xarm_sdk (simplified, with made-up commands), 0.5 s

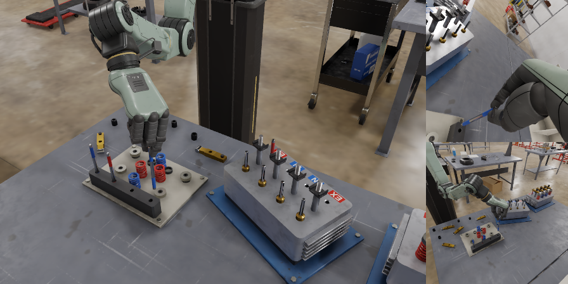R 668 229 209, 15 -1 -99, 42 91 5, 0, tips 19 46 149, 22 68 150, 8 54 76, -13 51 67. Base. Camera 1146 661 703, -69 -40 -61, -50 87 -1
arm.set_servo_cartesian([668.1, 228.6, 208.6, 177.0, 8.4, 154.9])
arm.set_gripper_position(0)
arm.move_thumb(19.2, 46.2, 148.7)
arm.move_index(22.2, 68.1, 150.2)
arm.move_middle(8.3, 53.9, 75.5)
arm.move_ring(-13.2, 50.9, 67.4)
base.move(0.0, 0.0, 0.0)

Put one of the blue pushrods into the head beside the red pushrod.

arm.set_servo_cartesian([612.2, 303.6, 277.7, 177.1, 8.4, 155.0])
arm.move_thumb(20.3, 55.3, 145.0)
arm.move_index(23.6, 58.6, 147.1)
arm.move_middle(8.3, 53.8, 75.4)
arm.move_ring(-13.2, 51.0, 67.3)
